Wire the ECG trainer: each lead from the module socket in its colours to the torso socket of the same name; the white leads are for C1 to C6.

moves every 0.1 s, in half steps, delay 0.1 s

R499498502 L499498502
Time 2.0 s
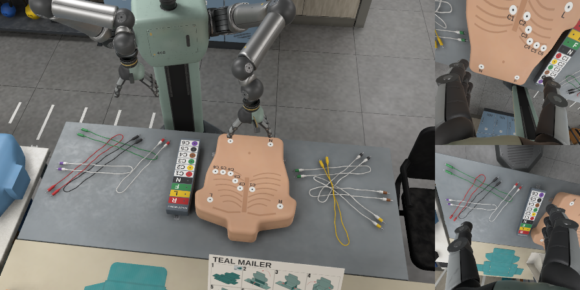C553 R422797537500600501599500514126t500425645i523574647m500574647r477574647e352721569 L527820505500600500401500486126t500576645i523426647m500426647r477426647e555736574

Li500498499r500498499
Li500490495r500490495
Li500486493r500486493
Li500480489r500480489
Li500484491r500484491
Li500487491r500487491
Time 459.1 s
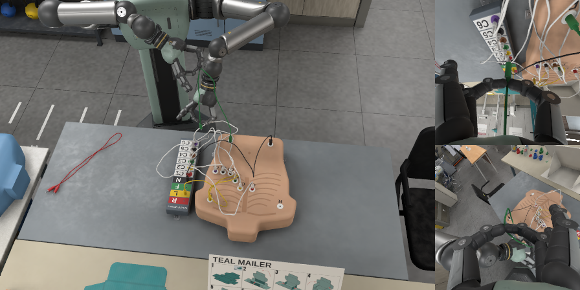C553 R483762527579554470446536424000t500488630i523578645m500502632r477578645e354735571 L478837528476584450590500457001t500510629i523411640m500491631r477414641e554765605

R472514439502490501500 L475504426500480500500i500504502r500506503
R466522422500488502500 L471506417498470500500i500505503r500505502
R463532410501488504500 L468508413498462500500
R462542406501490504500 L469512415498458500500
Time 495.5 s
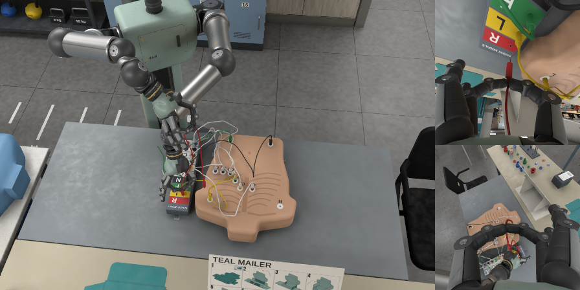C553 R482759458568566470453509412000t500490629i523577645m500504632r477578645e373731527 L462863464512586450596503528001t500511630i523421645m500493631r477422645e502778551

R499520504 L499518504500500502500
hold
hold
hold
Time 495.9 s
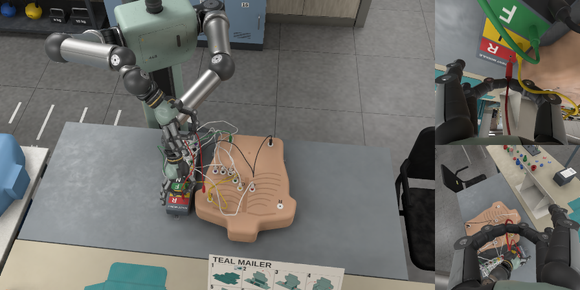C553 R481762459569566470453509412000t500490629i523577645m500504632r477578645e372732526 L461866464512586450596503528001t500511630i523421645m500493631r477422645e502779551

hold
hold
R503498503 L503496503
hold
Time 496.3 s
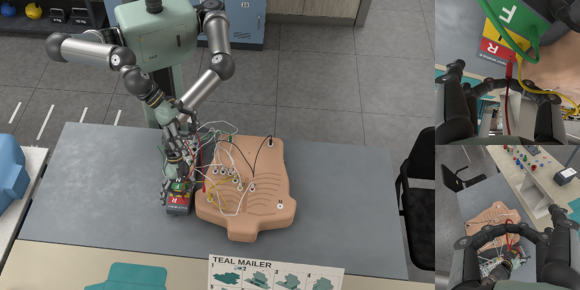C553 R482762458569566470453509412000t500490629i523577645m500504632r477578645e372732526 L462866464512586450596503528001t500511630i523421645m500493631r477422645e502779551

hold
hold
hold
hold
R501500504 L500500502
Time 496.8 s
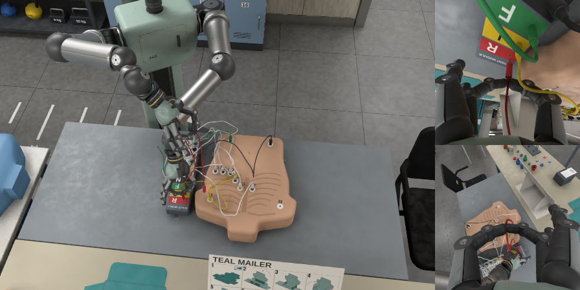C553 R482762459569566470453509412000t500490629i523577645m500504632r477578645e372732526 L462865464512586450596503528001t500511630i523421645m500493631r477422645e502779551

R501504504 L500502502
R501508504 L500504502
R501510504 L500504500
R503510503 L500506502
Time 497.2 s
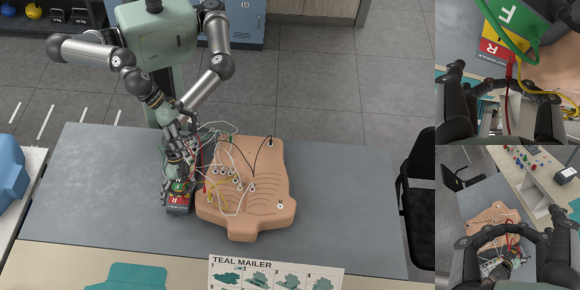C553 R482764458568566470453509412000t500490629i523577645m500504632r477578645e371733526 L462867464512586450596503528001t500511630i523421645m500493631r477422645e502780551

R503510503 L501506504
R501510504 L501506504
R501508504 L500506502
R501504504 L500506502
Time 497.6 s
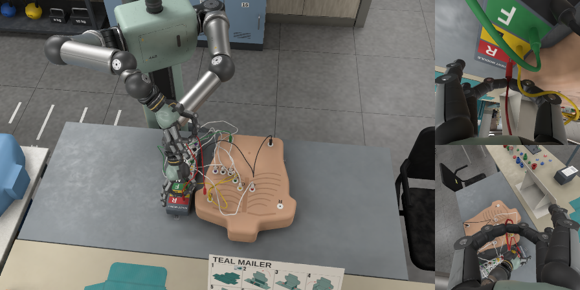C553 R482766458569566470453509412000t500490629i523577645m500504632r477578645e371734525 L462868464512586450596503528001t500511630i523421645m500493631r477422645e502781550

L501506504
R501500504
hold
L500502502
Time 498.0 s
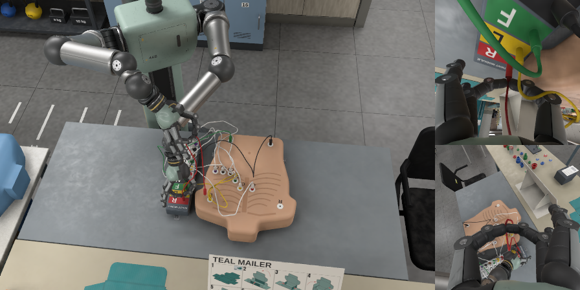C553 R482767459569566470453509412000t500490629i523577645m500504632r477578645e371734525 L462869464512586450596503528001t500511630i523421645m500493631r477422645e502782550

hold
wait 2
Lt500485489m500523482r500499500
L501504504t500478482i500499500m500532470r500498500
L501506504t500476480i500501500m500534466r500499500
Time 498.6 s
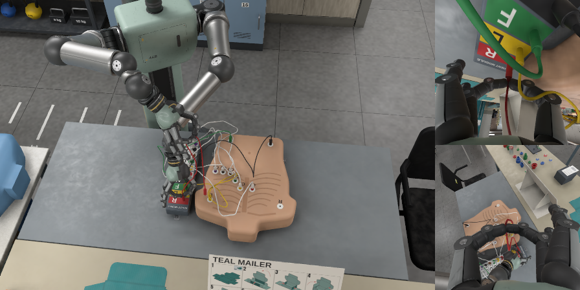C553 R482767459569566470453509412000t500490629i523577645m500504632r477578645e371734525 L462869464512586450596503528001t500511630i523421645m500493631r477422645e501782550

L501510504m500534465
L501512504m500535465r500501500
L501514504t500476479r500501500
L500516502
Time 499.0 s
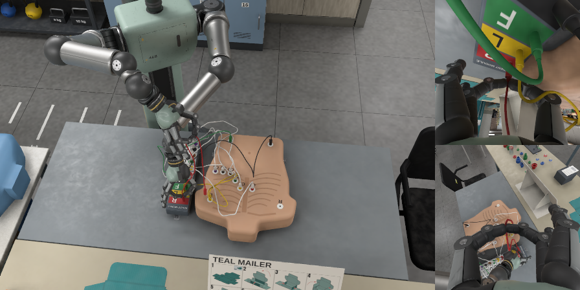C553 R482767459569566470453509412000t500490629i523577645m500504632r477578645e371734525 L462871464512586450596503528001t500511630i523422645m500492631r477422645e501783550

L500516502
L501518504
L501522504e491508498
L501526504
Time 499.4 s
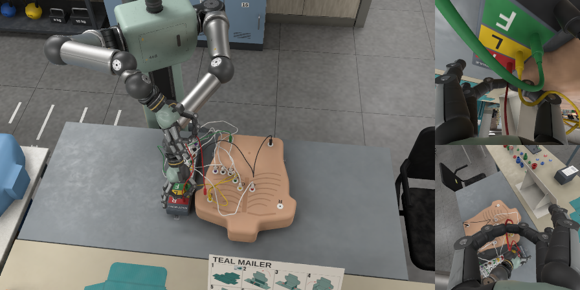C553 R482767459569566470453509412000t500490629i523577645m500504632r477578645e371734525 L462871464512586450596503528001t500511629i523422645m500492631r477422645e501783550

L500530502
L500534502
R501500498 L501538504
R501502498 L501502498500500500500
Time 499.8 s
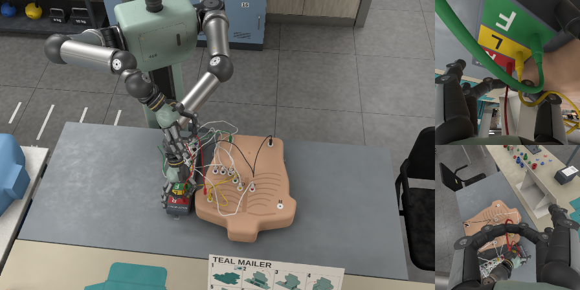C553 R482766459569566470453509412000t500490629i523577645m500504632r477578645e371734525 L462871464512585449596504528001t500511629i523422645m500492631r477422645e501783550

L500500502502500500500
hold
hold
hold
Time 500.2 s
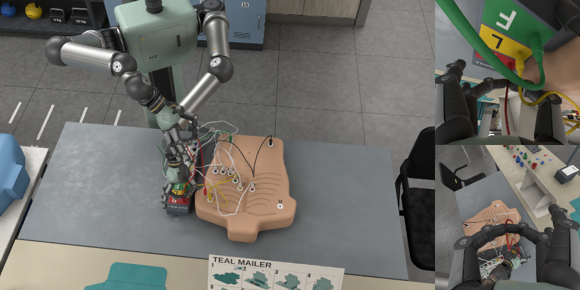C553 R482767459569566470453509412000t500490629i523577645m500504632r477578645e371734525 L462871464512586450596503528001t500511629i523422645m500492631r477422645e501782550

hold
hold
hold
hold
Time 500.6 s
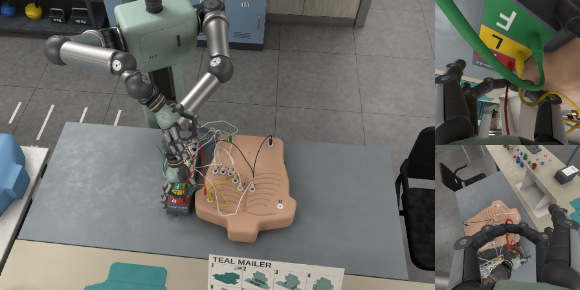C553 R482767459569566470453509412000t500490629i523577645m500504632r477578645e371734525 L462871464512586450596503528001t500511629i523422645m500492631r477422645e501782550

hold
L500498502
hold
hold
hold
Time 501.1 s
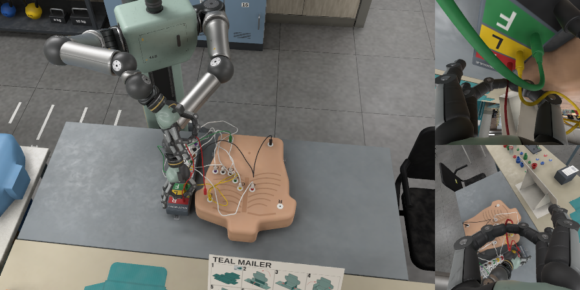C553 R482767459569566470453509412000t500490629i523577645m500504632r477578645e371734525 L462871464512586450596503528001t500511629i523422645m500492631r477422645e501782550

L501498504
hold
hold
L500498502
Lm500535464
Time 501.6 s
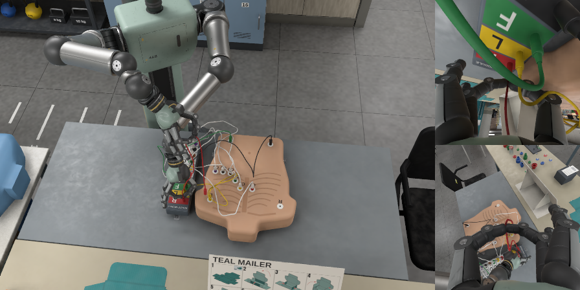C553 R482767459569566470453509412000t500490629i523577645m500504632r477578645e370734525 L462871464512586450596503528001t500511629i523422645m500492632r477422645e501782550

Lt500480484i500496498m500530472r500496498
Lt500492493i500485492m500514488r500485492
Lt500503499i500477486m500497498r500477486
Lt500506500i500482488m500493499
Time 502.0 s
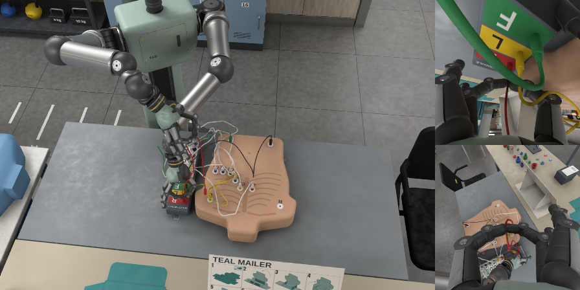C553 R482767459569566470453509412000t500490629i523577645m500504632r477578645e370734525 L462871464512586450596503528001t500511629i523414641m500493631r477414641e501782550

Lt500506500i500488490m500491500r500488491
Lt500506500
Lt500502500i500496497m500497500r500498498
L503498503i500499499r500498498
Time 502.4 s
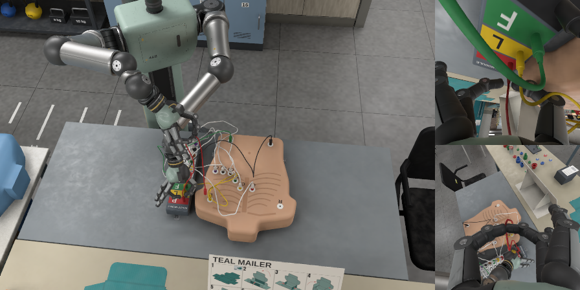C553 R482767459569566470453509412000t500490629i523577645m500504632r477578645e370734525 L462871464512586450596503528014t500517629i523399630m500485631r477399631e501782550

L505486513t500503500i500499500m500497500
L508470525t500504500m500496500
L521454528500506500500
L539440523500514500500
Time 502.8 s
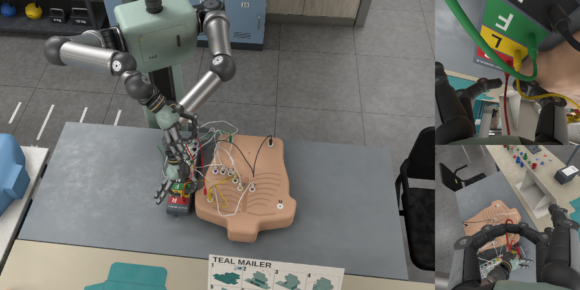C553 R482767458569566470453509412000t500490629i523577645m500504632r477578645e370734525 L463867467512586450596503528019t500519629i523397629m500482630r477399631e507778551

L556428517500528500500
L565428511500544500500
L568430502498554500500e600456547
L565436498498558500500e586464549
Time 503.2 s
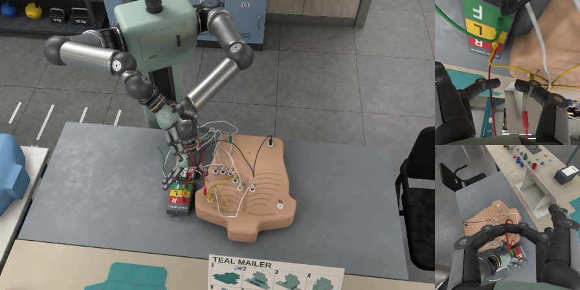C553 R482767459569566470453509412000t500490629i523577645m500504632r477578645e370734525 L475852470499585448600503502022t500521629i523397629m500481630r477399631e528767560

L558444494498558500500e566474543
L557446490498560499500
L555448488498560499500
L550452487498556500500
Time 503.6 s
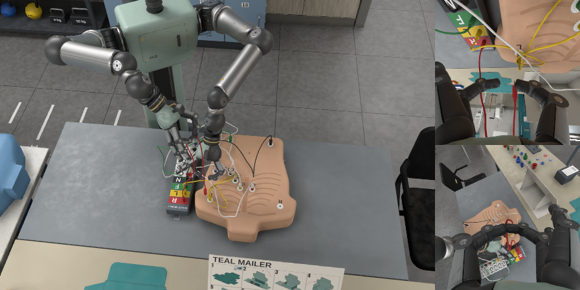C553 R482767459569566470453509412000t500490629i523577645m500504632r477578645e370734525 L487840468477585452591502458022t500521629i523397629m500481630r477399631e540762568

L542458485498552500500
L532462486498546499500
L517468485498536499500
L506474484498526500500
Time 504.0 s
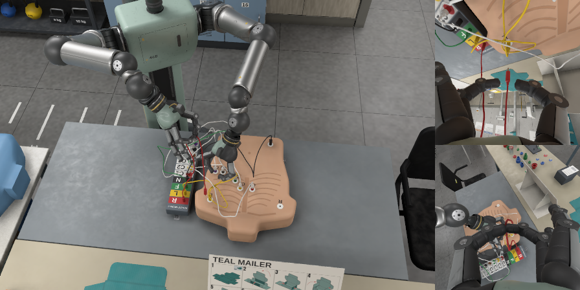C553 R482767459568567470453509412000t500490629i523577645m500504632r477578645e370734525 L496831464461584463570500428022t500521629i523397629m500481630r477399631e537759567

L500482490500514500500
hold
L500498502
hold
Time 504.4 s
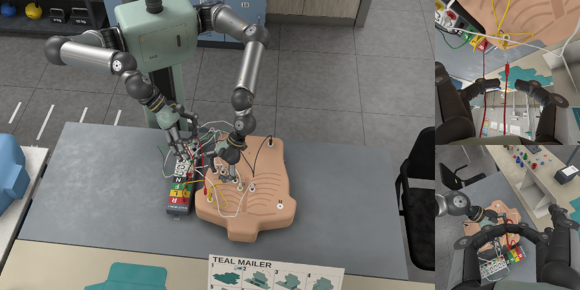C553 R482767459569566470453509412000t500490629i523577645m500504632r477578645e370734525 L496828462458584466563500422022t500521629i523397629m500481630r477399631e534759566

L499500502
L491512498498500500500
L482526492
L471532484
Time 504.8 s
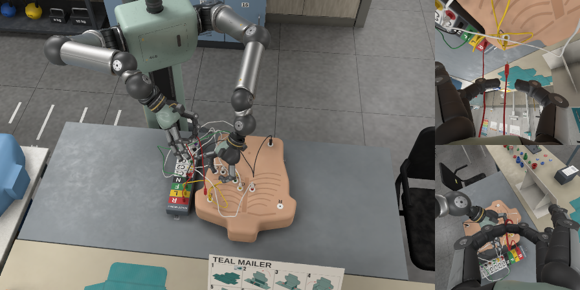C553 R482767459569566470453509412000t500490629i523577645m500504632r477578645e370734525 L495830461457584466563500422022t500521629i523397629m500481630r477399631e533761564

L466530480
L466522478
L468516479
L475508483
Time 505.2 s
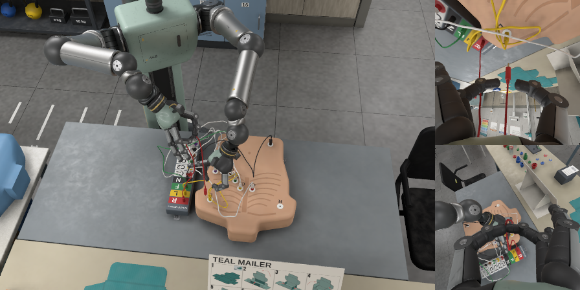C553 R482767459568567470453509412000t500490629i523577645m500504632r477578645e370734525 L487836456457584466563500422022t500521629i523397629m500481630r477399631e525766559

L485504491t500498500m500501500r500498498
L493500498t500494500m500504500
Lm500505500
Lm500505500
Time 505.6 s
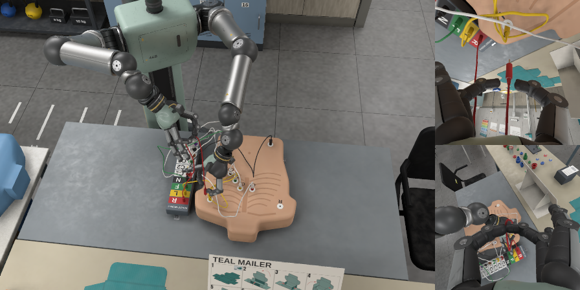C553 R482767459569566470453509412000t500490629i523577645m500504632r477578645e370734525 L484838454457584466563500422018t500518629i523397629m500482630r477400631e522767558

Lt500497500m500505500
Lt500498500m500505500
Lt500497500m500505500
Lt500497500m500505500
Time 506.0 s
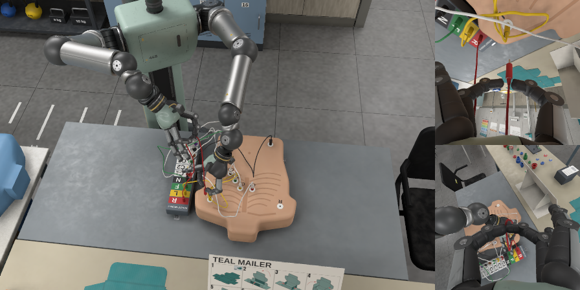C553 R482767459569566470453509412000t500490629i523577645m500504632r477578645e370734525 L484838454457584466563500422008t500515629i523397629m500489631r477400632e522767558

Lt500496500m500505500
Lt500496500m500505500
Lt500498500m500502500
L501498504t500496497i500501501m500507496r500498498
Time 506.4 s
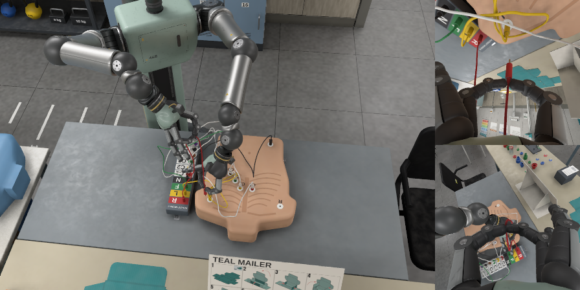C553 R482767459569566470453509412000t500490629i523577645m500504632r477578645e370734525 L484838454457584466563500422002t500512630i523397629m500492631r477400632e522767558

Lt500491494i500504503m500514491r500501501
Lt500487491i500507506m500520485r500504504
Li500507506r500507505
Li500506505r500507505
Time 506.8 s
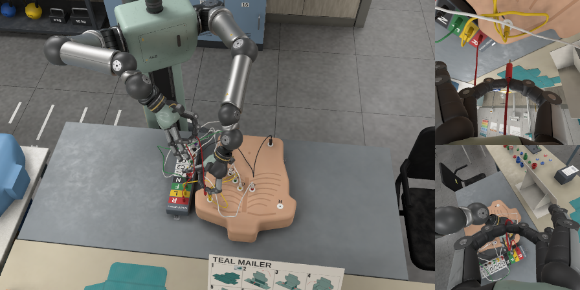C553 R482767459569566470453509412000t500490629i523577645m500504632r477578645e370734525 L484838454457584466563500422001t500511629i523402633m500492631r477403634e522767558

Li500506505r500507505
Li500506504r500507504
Li500505503r500507504
Li500503502r500506504
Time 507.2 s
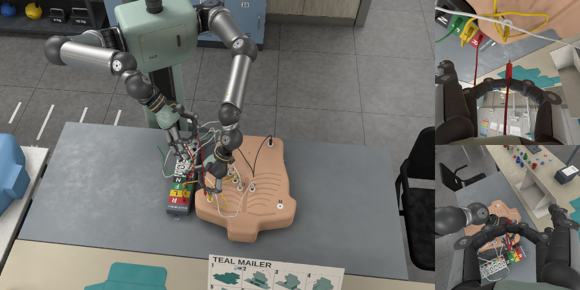C553 R482767459569566470453509412000t500490629i523577645m500504632r477578645e370734525 L484838454457584466563500422001t500511629i523409639m500492631r477412640e522767558

Li500505503r500507504
Li500506503
L500500506i500504502r500502501
Li500504502r500501500
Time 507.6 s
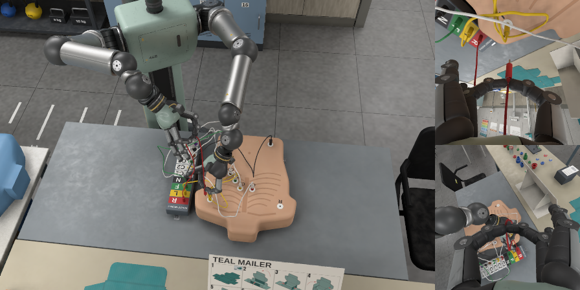C553 R482767459569566470453509412000t500490629i523577645m500504632r477578645e370734525 L484838454457584466563500422001t500511629i523415642m500492631r477419644e523767558

Li500504502r500501500
hold
Li500504502r500503501
R501496504 L507494502
R505492505500504502500 L525486502
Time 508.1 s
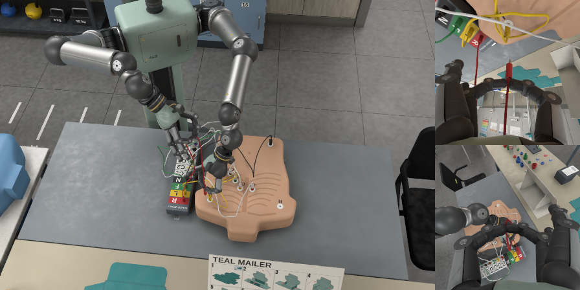C553 R482767459569566470453509412000t500490629i523577645m500504632r477578645e370734525 L484838454457584466563500422001t500511629i523420644m500492631r477421644e523767558

R512492505501506504500 L548478502500496500500
R521498509501508506500 L566470502500492500500
R527506510502510508500 L581468501500486500500
R533508510500512508500 L595468501500478500500
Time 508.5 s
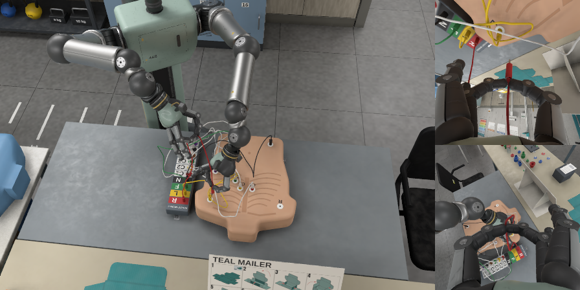C553 R486767459564570467448508415000t500490629i523577645m500504632r477578645e377731526 L498832453460584463567500426001t500511629i523421645m500492631r477422645e526765560

R538512511502512508500 L605470501502470500500
R543516514502514510500 L611472499502464500500
R547518513502516510500 L611482499502460500500
R553520514502514510500 L611496499502456500500
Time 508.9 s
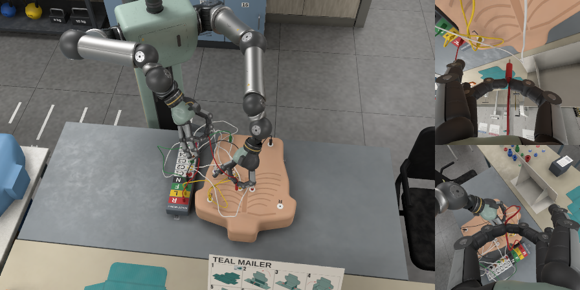C553 R493770461557574463440506420000t500490629i523577645m500504632r477578645e389729528 L519827452468584456582501442001t500511629i523421645m500492631r477422645e532763563

R555530515502516510500 L613508499502454500500
R558544517503516512500 L607526500502458500500e502528493
R555562515503516512500 L595544499502464500500e497538488
R548580513500516510500 L574564500500476500500e492558483
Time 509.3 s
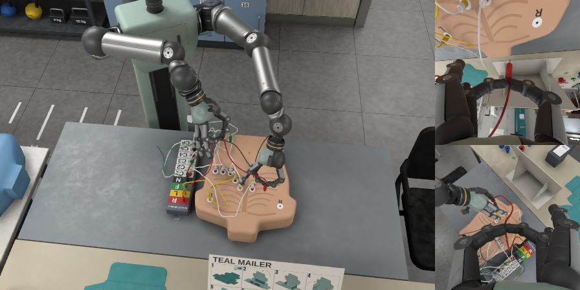C553 R506779464545579459431503428000t500490629i523577645m500504632r477578645e409731531 L544831451483585450596502472001t500511629i523421645m500492631r477422645e535768563

R539588509500514508500 L551574500500488498500e487566481
R527580508502512508500 L531576501e485562483
R516564506501510506500 L513562503500498498500
R508546506501508504500 L504548507
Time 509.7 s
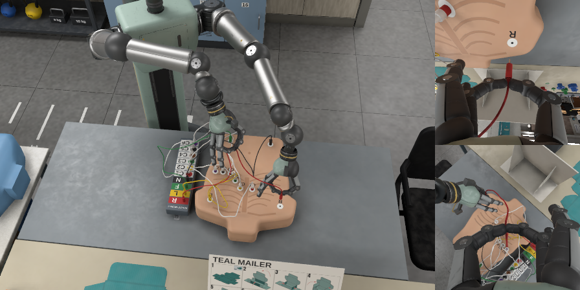C553 R514797466535583456424499436000t500490629i523577645m500504632r477578645e421739531 L555847450488585449598502480001t500511629i523421645m500492631r477422645e534780561

R501528506 L500530506
R499512504 L495514505
hold
R496498501
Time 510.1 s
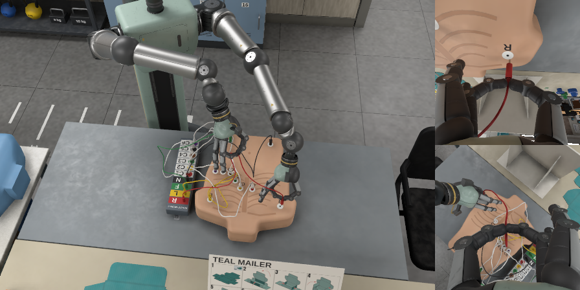C553 R515803466533583456422498438000t500490629i523577645m500504632r477578645e422740531 L556853450488585449598502480001t500511629i523421645m500492631r477422645e534783560

hold
L498498507
hold
R494498501 L496496507
R492498500 L492496508
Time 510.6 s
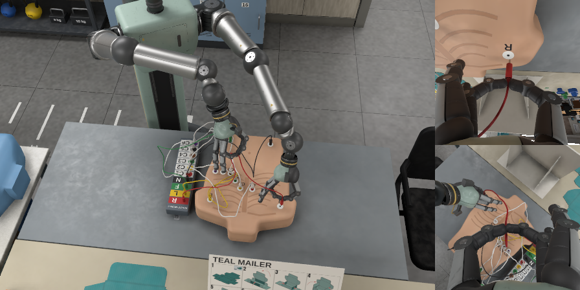C553 R515803466533583456422498437000t500490629i523577645m500504632r477578645e422740531 L556853450488585449598502480001t500511629i523421645m500492631r477422645e534782561

hold
hold
R497498503
hold
R497502503 L498500507
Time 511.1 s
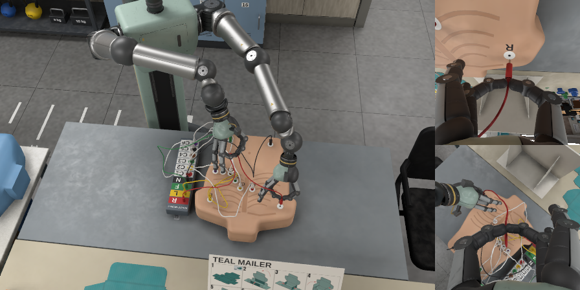C553 R515803466533583456422498437000t500490629i523577645m500504632r477578645e422740531 L555853451488585449598502480001t500511629i523421645m500492631r477422645e535782561

R497506503 L496502507
R497508503 L496504507
R496510501 L496504507
R496510501 L496504507
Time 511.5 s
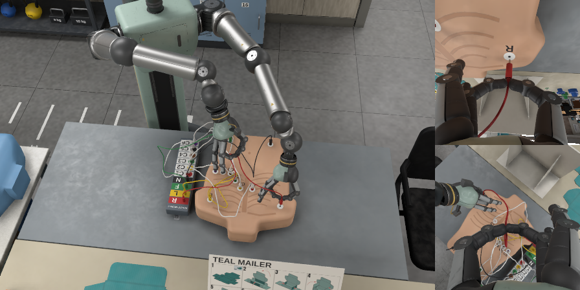C553 R515804466533583456422498437000t500490629i523577645m500504632r477578645e421741530 L555854451489585449598502481001t500511629i523421645m500492631r477422645e535782561

R497510503 L495504505
R497508503 L495504505
R497508503 L495506505
R496504501 L497506505
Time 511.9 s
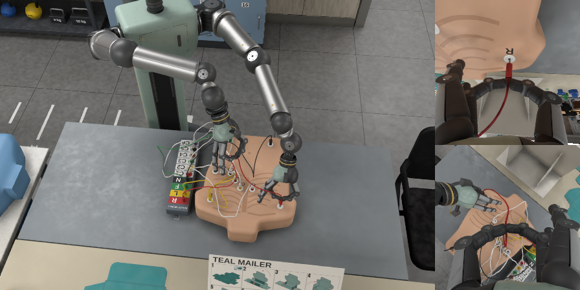C553 R515807466533583456422498437000t500490629i523577645m500504632r477578645e421742529 L555855451488585449598502480001t500511629i523421645m500492631r477422645e535783561

L497506505
hold
hold
hold
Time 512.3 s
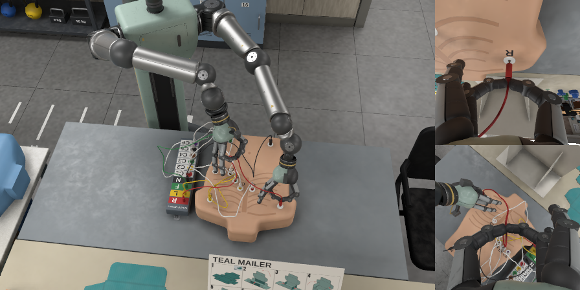C553 R515807466534583456422498437000t500490629i523577645m500504632r477578645e421742529 L555856451488585449598502480001t500511629i523421645m500492631r477422645e535784561

L495504505t500481485m500529475r500499500
L495508505t500477481m500534467
L495512505m500534466
L498516507t500477480i500501500r500501500
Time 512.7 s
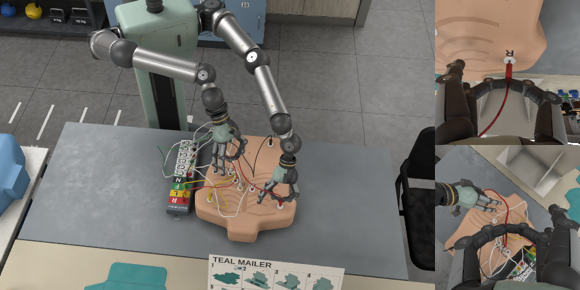C553 R515807466533583456422498437000t500490629i523577645m500504632r477578645e421742529 L555857451489585449598501480001t500511629i523421645m500492631r477421645e535784561

L498518507m500535466
L496516507t500476480i500501500
L496520507
L498524507
